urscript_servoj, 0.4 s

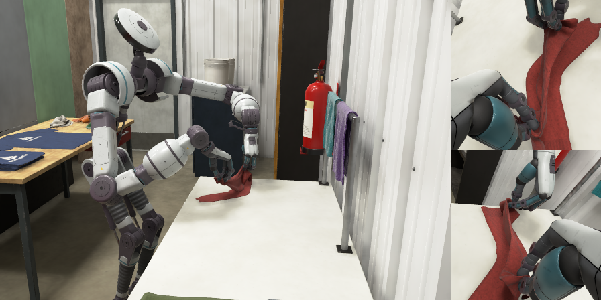R joints 38 28 -19 122 50 -85 -15, 588 -101 897, 3 4 -100, 58 81 5, 0, tips 22 53 151, 31 70 154, 5 68 153. L joints 94 49 -87 109 73 -66 7, 632 135 891, -18 26 -95, -55 78 31, 0, tips 21 -60 149, 37 -65 154, 6 -63 153. Torso joints 489. Base. Camera 1280 -1706 1502, -37 89 -26, 92 39 0
servoj([0.6600, 0.4875, -0.3316, 2.1328, 0.8654, -1.4801, -0.2659]) # right
rq_move(255) # right
set_thumb([0.022, 0.053, 0.151]) # right
set_index([0.031, 0.070, 0.154]) # right
set_middle([0.005, 0.068, 0.153]) # right
servoj([1.6383, 0.8486, -1.5161, 1.9053, 1.2818, -1.1454, 0.1182]) # left
rq_move(255) # left
set_thumb([0.021, -0.060, 0.149]) # left
set_index([0.037, -0.065, 0.154]) # left
set_middle([0.006, -0.063, 0.153]) # left
set_torso([0.489])
set_base([0.000, 0.000, 0.0000])

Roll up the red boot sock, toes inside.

servoj([0.6576, 0.4895, -0.3300, 2.1353, 0.8667, -1.4802, -0.2659]) # right
set_thumb([0.026, 0.079, 0.139]) # right
set_index([0.029, 0.049, 0.145]) # right
set_middle([0.006, 0.061, 0.149]) # right
servoj([1.6378, 0.8498, -1.5162, 1.9083, 1.2803, -1.1456, 0.1202]) # left
set_thumb([0.026, -0.080, 0.139]) # left
set_index([0.029, -0.046, 0.145]) # left
set_middle([0.006, -0.056, 0.150]) # left
